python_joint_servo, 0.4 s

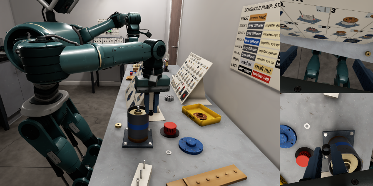R joints 94 58 -92 97 -88 91 -61, 475 -310 180, 0 0 -100, -99 -16 0, 18. L joints 116 33 -99 107 -67 89 -108, 404 101 280, 0 0 -100, 0 -100 0, 110. Torso joints 414. Base. Camera 425 -850 457, 2 93 -37, 100 -1 1
right.servo_j([1.641, 1.018, -1.604, 1.698, -1.535, 1.594, -1.056])
right.gripper.move(0.018)
left.servo_j([2.031, 0.575, -1.733, 1.867, -1.176, 1.552, -1.883])
left.gripper.move(0.110)
torso.move(0.414)
base.move(0.000, 0.000, 0.000)

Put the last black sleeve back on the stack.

right.servo_j([1.677, 0.973, -1.557, 1.894, -1.480, 1.654, -1.018])
right.gripper.move(0.013)
left.servo_j([2.032, 0.574, -1.733, 1.867, -1.177, 1.551, -1.882])
